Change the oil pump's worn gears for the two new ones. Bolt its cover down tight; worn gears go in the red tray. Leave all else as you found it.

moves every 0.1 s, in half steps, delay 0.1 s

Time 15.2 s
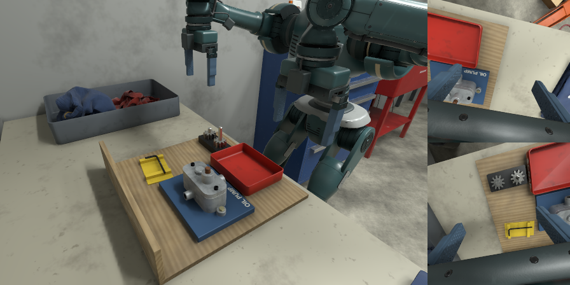C531 R488547425500600499555499416110e488505499 L542554361500600500555501416110e614513346

hold
B503502500
B510507500
B521515500
B531522501
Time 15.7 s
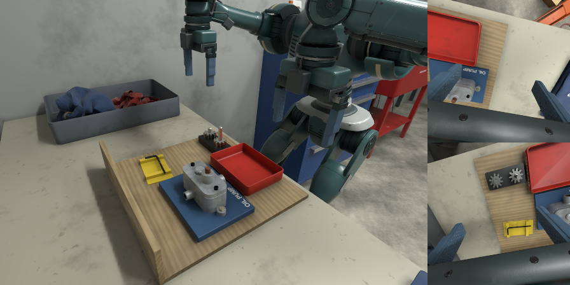C531 R487546422500600499555499416110e487505497 L541554358500600500555500416110e614513344

B539528501
B544531500
B546533500
B546533501
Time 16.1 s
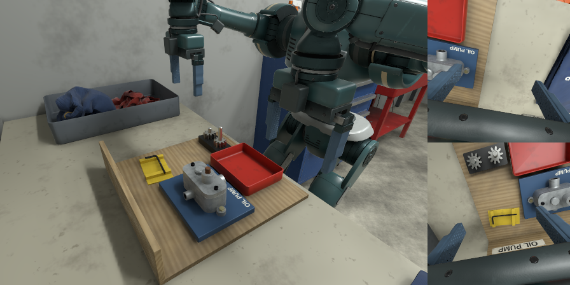C531 R479547402500600499555499416110e480505479 L533554338500600500555500416110e607513326

B543531501
B539528500
B532523500
B523516500
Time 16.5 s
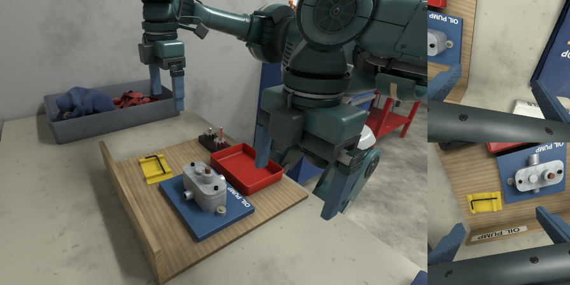C531 R471547381500600499555499416110e472505457 L525555317500600501555501416110e599513304

B512509500
hold
hold
hold
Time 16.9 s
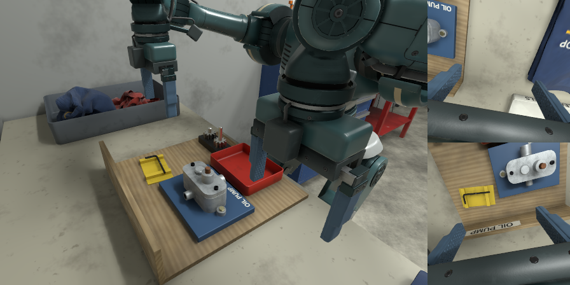C531 R469547376500600499555499416110e469505449 L523554311500600500555501416110e596513296

hold
hold
hold
R491506534500528500460 L481510531500478500460
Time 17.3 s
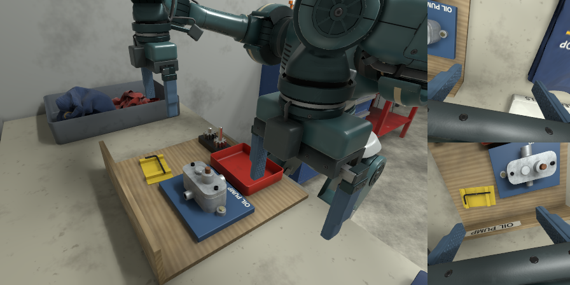C531 R470547376500600499555499416110e469505450 L523554312500600500555501416110e596513297

R480514566500558500460 L461520563500458500460
R473518583500570500460 L453524579500450500460
R476516582500568500460 L455524576500450500460
R478516579501570498460 L456526574500448500460
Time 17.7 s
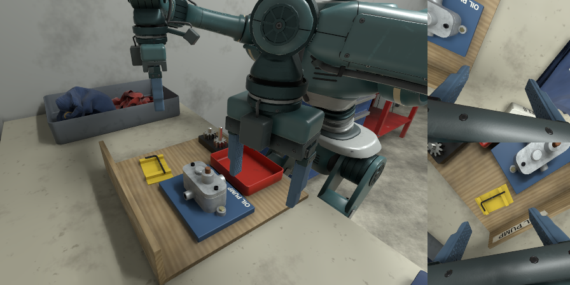C531 R465550392500600499511499401081e466506466 L514559327500600500580500440079e584514299

R478516579501570498460 L456524574500448500460
R477516581502570501460 L453524575500448500460e433494527
R477516581502570501461e510502578 L456524574500450500460
R475516580500568500500 L456522574499450502462
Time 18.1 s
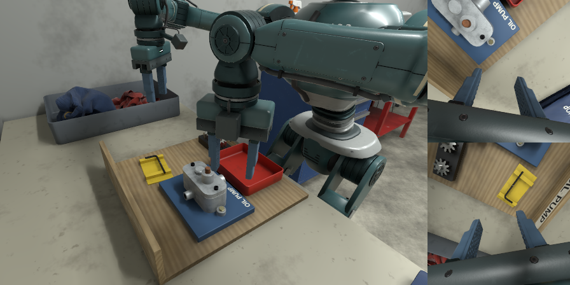C531 R460554409500600500460500408045e467508483 L505564343501600500596499474043e570513305

R475516580500568500500 L458522570499452502500
R477516581503568499500 L474514543502470501500
R479514573503564499500 L492506514
R488508543500540500500 L500500500
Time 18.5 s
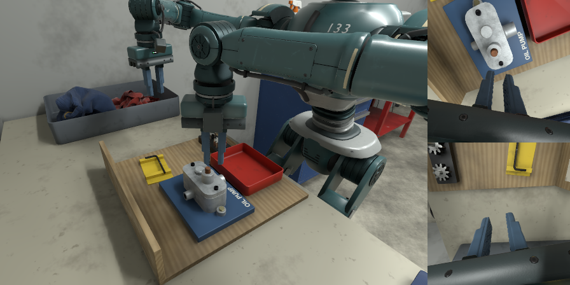C531 R455557424500600500424500435024e470510495 L499568352500600500600500496013e561514310

R496504516500514500500 L501500498500500500500
hold
hold
L504524497
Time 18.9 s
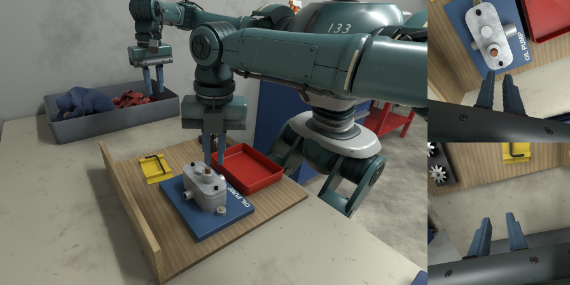C531 R455558428500600500417500444024e472512500 L499568352500600500600500497014e561514310

L509550496
L508566498500498500500
L503564499
L500552500
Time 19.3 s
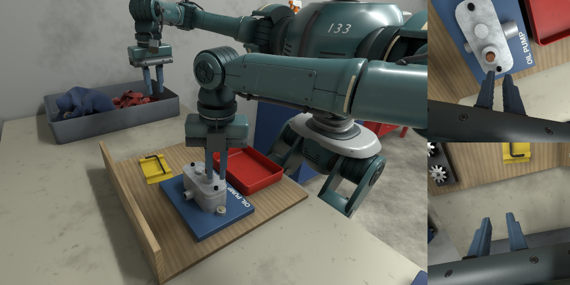C531 R455558428500600500417500444024e472512500 L500578352500600500600500498014e562518309

L500534500
L500516500
hold
L500500500
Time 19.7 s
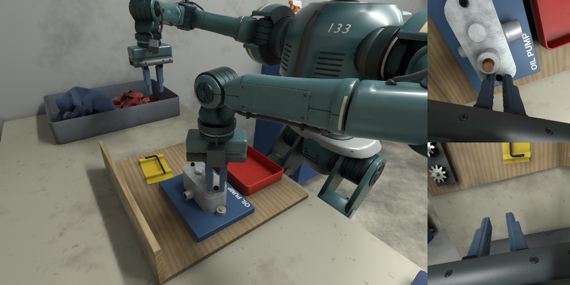C531 R455557428500600500417500444024e472511500 L500585352500600500600500498014e562522309

hold
L500500500500500500493
hold
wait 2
L500500500500494500500
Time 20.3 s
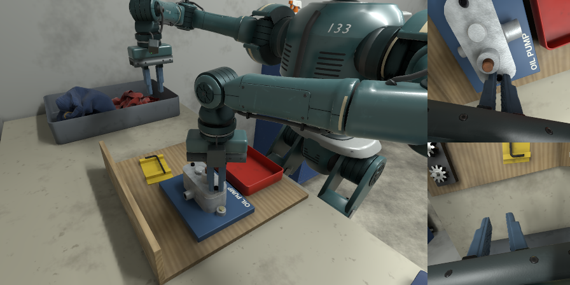C531 R455557428500600500417500444024e472511500 L500585352500600500600500498008e562522309

L500500500499466502500
L500500500499436502500
L498500499500420500500
L498500499500424500500
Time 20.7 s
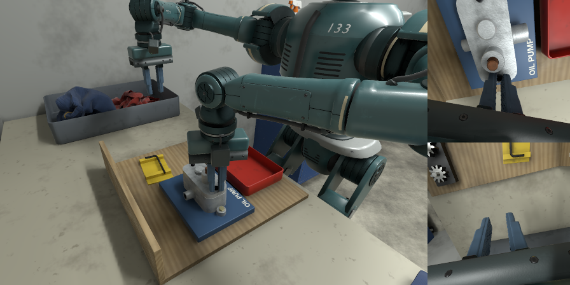C531 R455557428500600500417500444024e472512500 L501585352500600500598500522008e562523309

L498500499500452500500
hold
hold
L498500499499500502500
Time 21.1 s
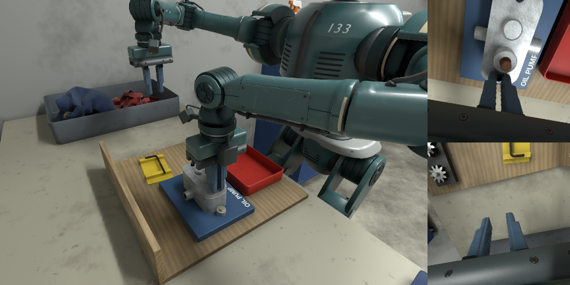C531 R455557428500600500417500444024e472512500 L501585352501600500583499556008e562523309

hold
hold
L498500499500500500505
hold
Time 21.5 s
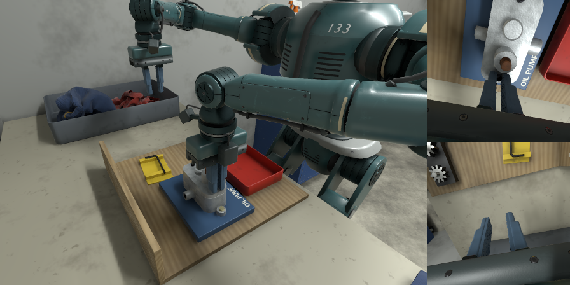C531 R455557428500600500417500444024e472512500 L501585352500600500583500556008e562523309

hold
hold
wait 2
L495500509
L491500516
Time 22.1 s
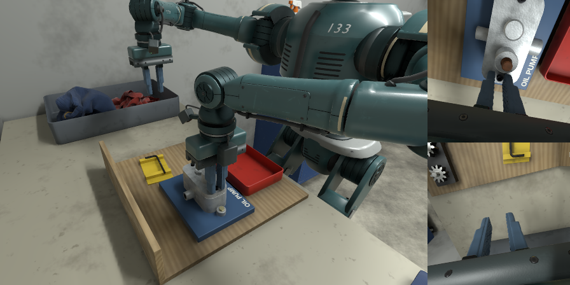C531 R455557428500600500417500444024e472512500 L500585352500600500583500556013e562523309

L499500515
L510500507
L519500490
L523500474
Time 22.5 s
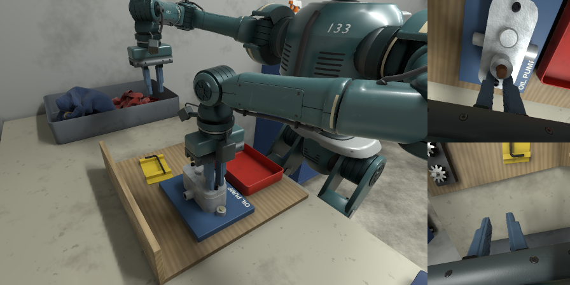C531 R454558428500600500417500444024e472512500 L500585354500600500583500556014e560523310

L512502473
L492502482
L478500504e480496512
L475500525e474490518
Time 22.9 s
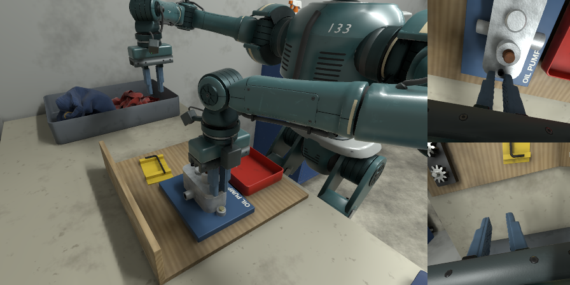C531 R455557428500600500417500444024e472511500 L501585349500600500583500556014e563523308

L488498526e483496511
L507498517e500502500
L522500496e517500489
L524500477e528500481
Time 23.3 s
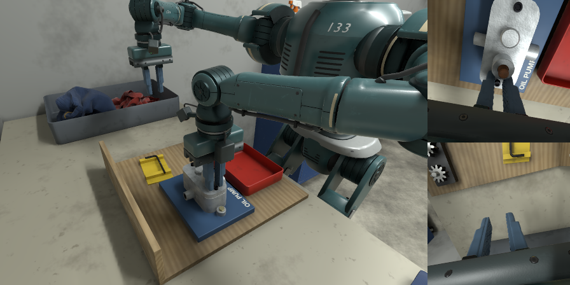C531 R454558428500600500417500444024e472511500 L500585354500600500583500556014e560522310

L512502474e517500489
L492502482
L478500504
L476500523
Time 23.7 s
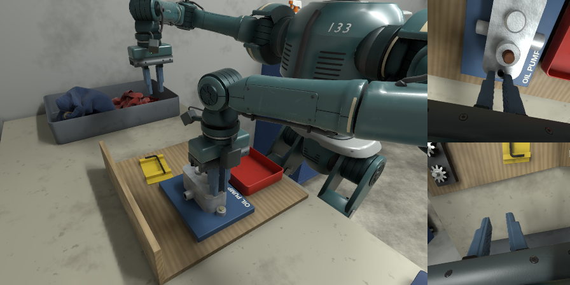C531 R455557428500600500417500444024e472511500 L501585350500600500583500556014e563522308

L487498525
L507498517
L522500496
L524500477
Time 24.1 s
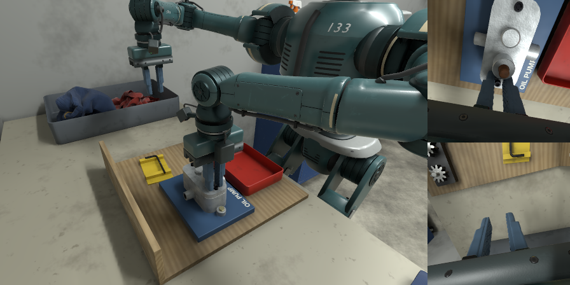C531 R454558428500600500417500444024e472511500 L500585354500600500583500556014e560522310

L512500473
L492500482
L478502504
L475502525
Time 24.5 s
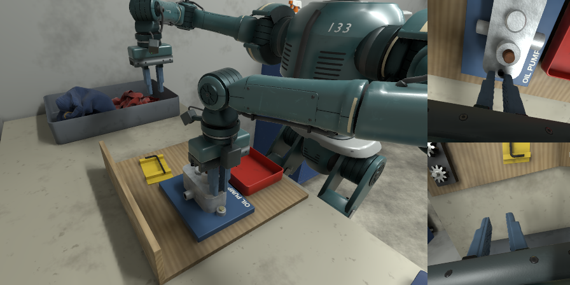C531 R455557428500600500417500444024e472511500 L501584349500600500583500556014e563522308

L486500526
L507498517
L522500496
L525500475
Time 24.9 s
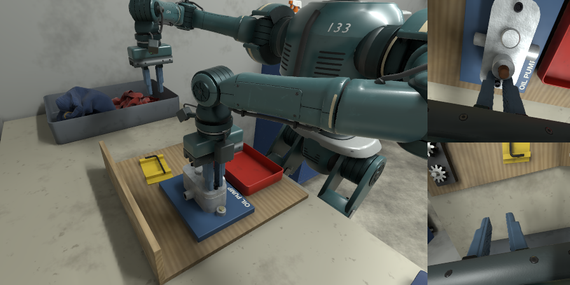C531 R454558428500600500417500444024e472511500 L500585354500600500583500556014e561523309

L512500473
L492500482
L478502504
L476502523
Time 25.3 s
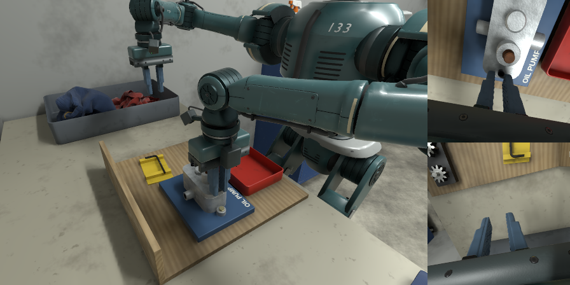C531 R455557428500600500417500444024e472511500 L501585350501600500583499556015e562523308

L487500525
L507498517
L522498496
L524500477
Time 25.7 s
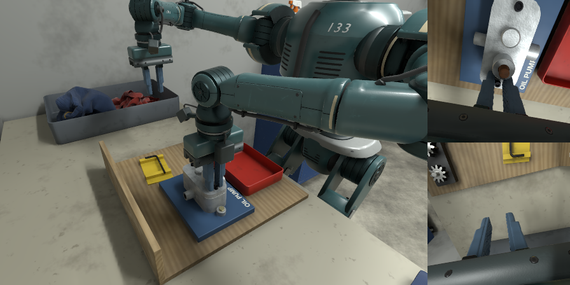C531 R454558428500600500417500444024e472511500 L500585354500600500583500556014e561523309

L512500474
L492500482
L478500504
L475502525
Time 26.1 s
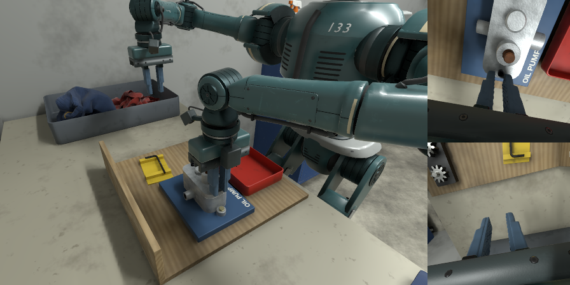C531 R455557428500600500417500444024e472511500 L501585349500600500583500556014e563523308

L486500526
L508500515e501492498
L522500496
L524500477
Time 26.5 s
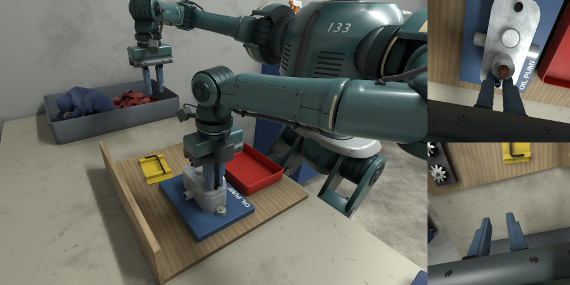C531 R454558428500600500417500444024e472511500 L500585354500600500583500556014e560522310

L512500474
L492500482
L478500504
L476502523
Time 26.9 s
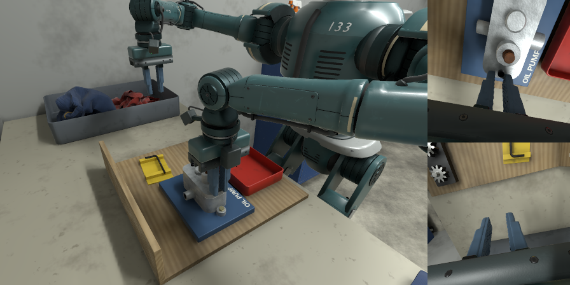C531 R455557428500600500417500444024e472511500 L501585349500600500583500556014e563522308

L488500526
L507500517
L521500495
L524500477
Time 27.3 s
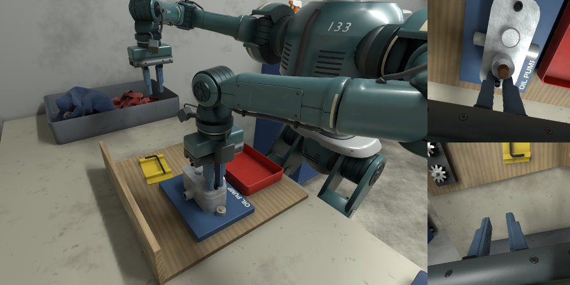C531 R454558428500600500417500444024e472511500 L500585354500600500583500556014e560522310

L517500477
L502500488
L492500502
L488502514
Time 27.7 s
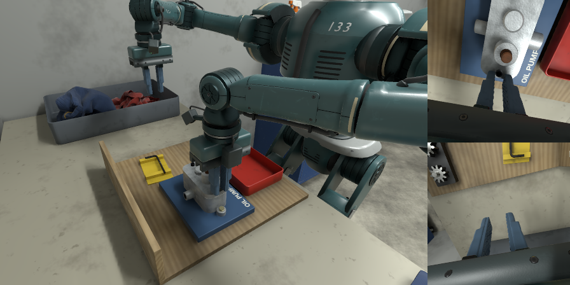C531 R455557428500600500417500444024e472511500 L502585350500600500583500556013e564522307

L492502511
hold
hold
hold
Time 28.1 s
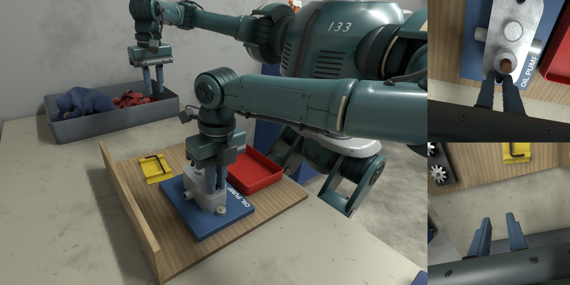C531 R455557428500600500417500444024e472511500 L500585352500600500583500556013e562523309

L496498507
L492498514
L497500514
L508500507
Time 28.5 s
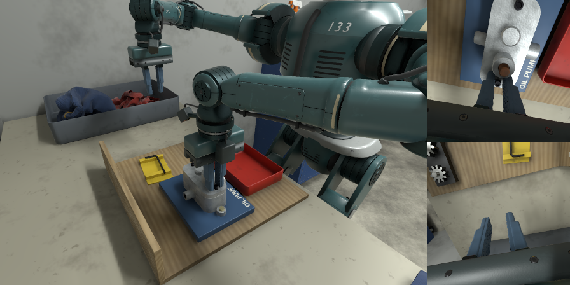C531 R454558428500600500417500444024e472511500 L499585354500600500583500556013e560522310

L519500490
L525500475
L512502473
L491502484
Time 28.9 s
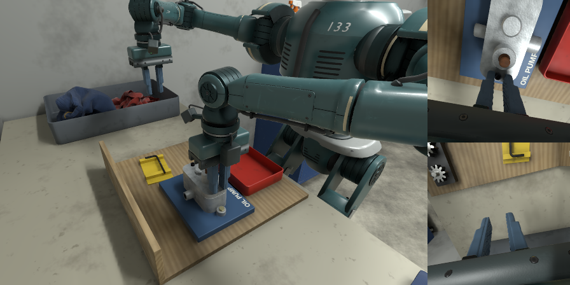C531 R454558428500600500417500444024e472511500 L502584351499600500583501556014e563522308

L478500504
L476500523
L488498526
L507498517
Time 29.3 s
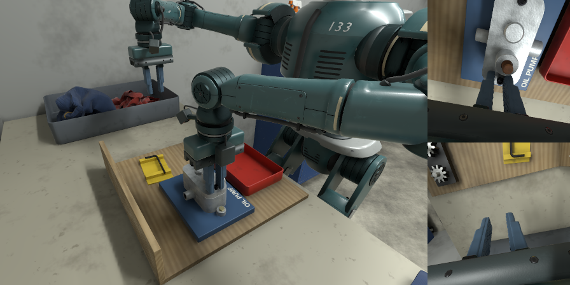C531 R455557428500600500417500444024e472511500 L499585353501600500583499556014e561523309

L521500495
L524500477
L512500474
L492500482
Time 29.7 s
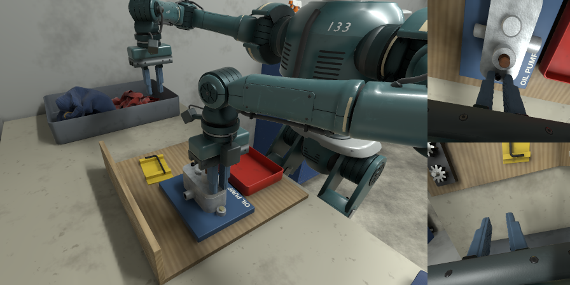C531 R454558428500600500417500444024e472511500 L502585351499600500583501556014e563523308

L478500504
L476500523
L486500526
L507500517
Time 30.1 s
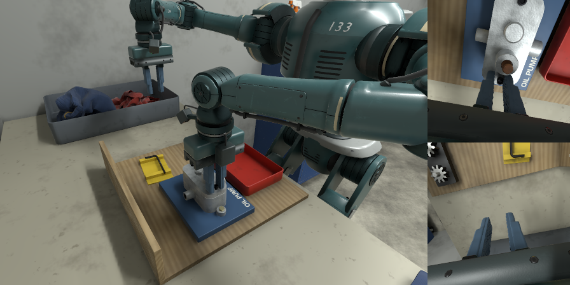C531 R455558428500600500417500444024e472511500 L499585353501600500583499556013e560523310

L522500496e518492487
L525500475
L512500473
L492500482
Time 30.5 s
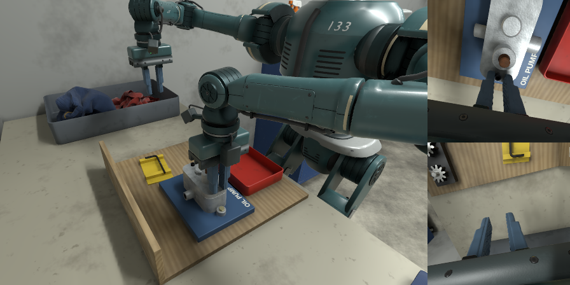C531 R454558428500600500417500444024e472511500 L502585351499600500583501556014e563522308

L478500504
L475500525
L486500526
L508500515
